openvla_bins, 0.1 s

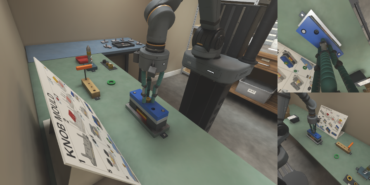R 38 24 583, -7 83 55, 81 -27 52, 24. Base. Camera 1266, 7 -83 -55

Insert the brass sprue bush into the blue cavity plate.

128 129 128 128 128 128 71 128 128 128
